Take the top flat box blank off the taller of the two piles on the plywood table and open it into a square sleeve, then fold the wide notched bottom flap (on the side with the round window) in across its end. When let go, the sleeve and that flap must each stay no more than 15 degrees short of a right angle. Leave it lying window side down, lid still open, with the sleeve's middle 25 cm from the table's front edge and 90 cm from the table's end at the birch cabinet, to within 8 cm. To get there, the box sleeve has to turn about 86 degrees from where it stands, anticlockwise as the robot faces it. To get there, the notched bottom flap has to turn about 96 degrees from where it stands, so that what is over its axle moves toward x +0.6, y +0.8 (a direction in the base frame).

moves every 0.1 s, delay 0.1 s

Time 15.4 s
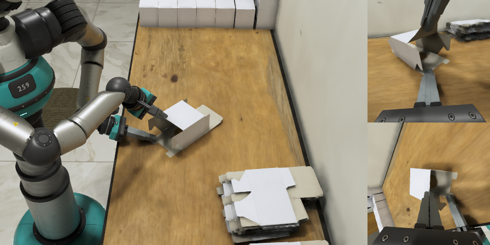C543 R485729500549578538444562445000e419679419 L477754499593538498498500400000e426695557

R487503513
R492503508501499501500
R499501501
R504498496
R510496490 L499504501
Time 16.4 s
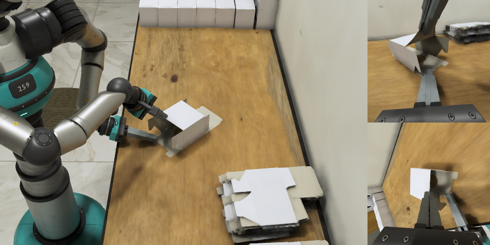C543 R486729498548579539444562445000e419678419 L478752497594533498498500400000e426696556

R500502500 L523487479500499489500
L528490477500499490500
L530493476500498493500
L529496478500498496500
L522499483
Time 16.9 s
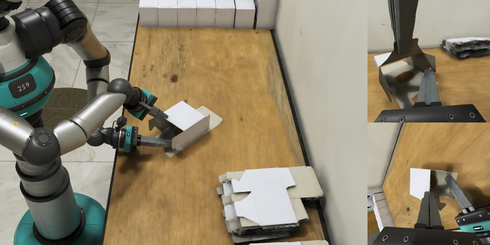C543 R487729498548578539444562445000e419678419 L492747485599517501501500400000e429705545

L516500488500500499500
L503500493500500500500
L491501498500500501500
L479502502500500503500
R500499500 L472504504500500505500
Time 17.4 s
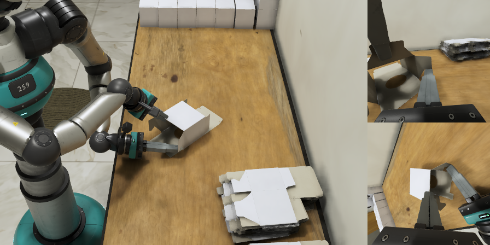C543 R487729498548578539444562445000e419678419 L494747481599517502502500400000e430708540

R500496500 L469507506500500507500
R500492500 L470510508499500509500
R500488501 L475511510499500510500
R500485501 L483510511500500510500
R500488500 L495507511500500507500
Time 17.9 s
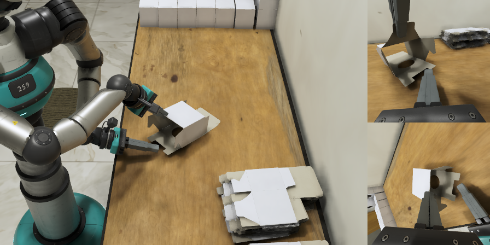C543 R487725498548579539444562445000e419677418 L479751485595532502502500400000e423705545

R500492500 L504504511500500504500
R500497500 L510503512
R500502500 L513501513
R500507500 L513501513e513492509
R500510500 L511500510
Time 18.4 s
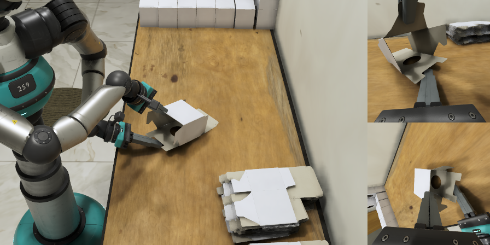C543 R486723498548579539444562445000e420676418 L483753492593537502502500400000e426701550

R500512500 L508500507
R500512500 L504500504
R500510499499500500500e500501501 L502500502
R500509499e500500501
Re500500501 L501499501
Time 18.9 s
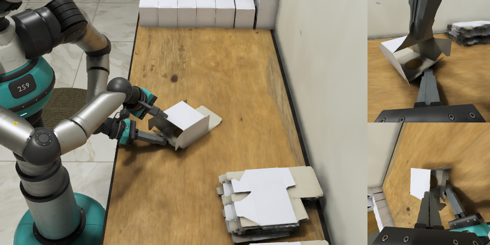C543 R487729498548579539444561444000e419678418 L486753495593538502502500400000e429699553

R500502500
L500500500
hold
R500502500
hold
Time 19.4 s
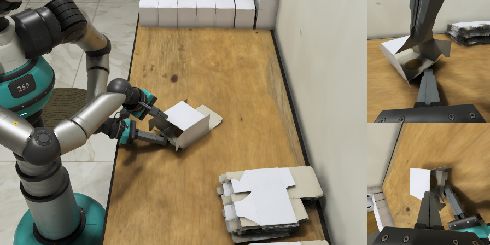C543 R487729498548578539445562444000e419678419 L486753495593537502502500400000e429699553

hold
L501500501500500499500
L502499502
L502497502500498498500
L503496503500497496500
L505495504500497495500
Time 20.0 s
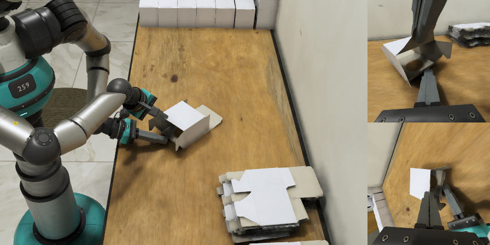C543 R487729498548578539445562444000e419678419 L487752495594535504504500400000e429699553

L505494505500497494500
L505494505501497494500
L506494506501497494500
L507495506500497495500
L506496506500497496500
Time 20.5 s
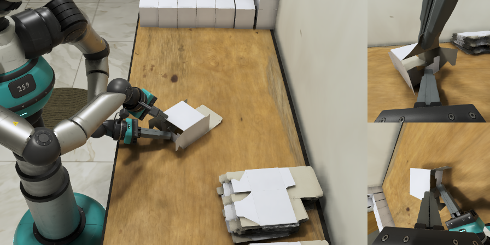C543 R487729498548578539445562444000e419678419 L490749498597524509509500400000e428701551

L506496506501497497500
L506497505501498497500
L505498504500499498500
L502499502500499499500
L497500499
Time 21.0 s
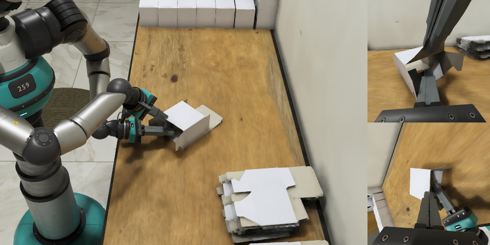C543 R487729498548578539445562444000e419678419 L492747501597519513513500401000e428701550

L492500496500501501500
L485499492499502502500
L480499488499502502500
L476499487500503503500
L473498489500503505500
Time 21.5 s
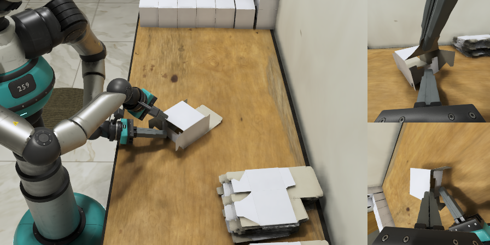C543 R487729498548578539445562444000e419678419 L485747497597522510511500401000e425702550

L471497490500504506500
L472497491500504506500
L475497493500503505500
L480497494499503505500
L489499496
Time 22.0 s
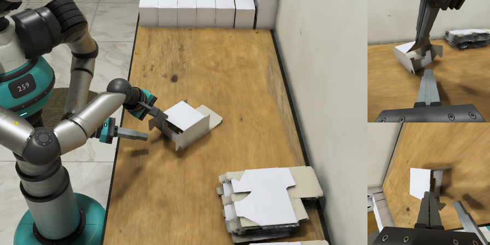C543 R487729498548578539445562444000e419678419 L470745492595532504504500400000e419701551

L495500499500501501500
L498500500
hold
hold
R500502500500501500526
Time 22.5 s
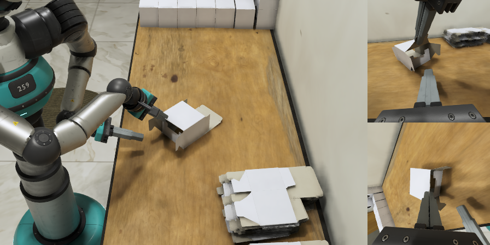C543 R486729498548578539445562444000e419678419 L468745491594534503503500400000e417700552

hold
hold
hold
R500500500
hold
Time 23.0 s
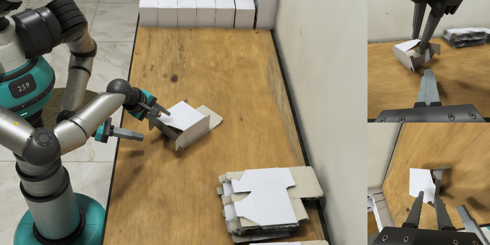C543 R486730498549578539444562445026e419678419 L468745491594534503503500400000e417700552

R499499499 L500500500500500500516
R498496498 L500498500
R495492496500500500504 L500496500500500500529
R492488494 L500494500
R490484492500500500520 L500493500500500500527
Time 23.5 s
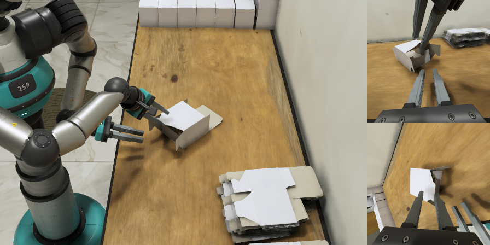C543 R485727497549578539444562445030e419678417 L468743491594534503503500400025e417700552

R488480491 L500492500
R487478489500500501517 L500492500500500500517
R487478488 L500493500
R488481491500499500500 L500494500
R491486494e499490490 L500495500
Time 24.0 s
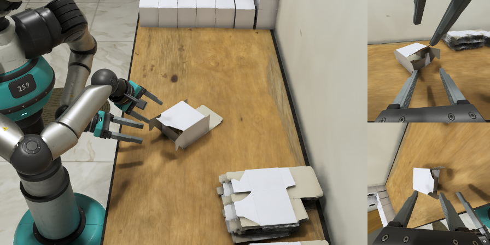C543 R478716491548579539444562445056e417674409 L468739491594534503503500400056e417699553

R495492496
hold
L500500500
hold
hold
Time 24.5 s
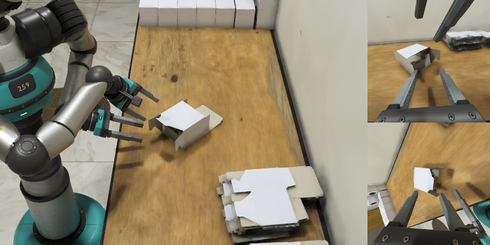C543 R476713490548578539444562445056e416671406 L468738491594534503503500400056e417698554

hold
hold
hold
hold
hold
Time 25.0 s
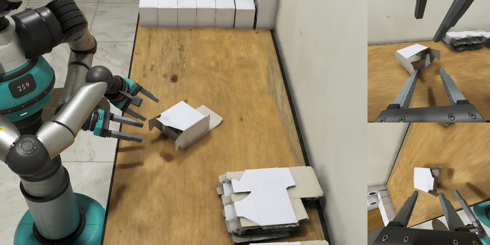C543 R476713490548579539444562445056e416671406 L468738491594534503503500400056e417698554

done
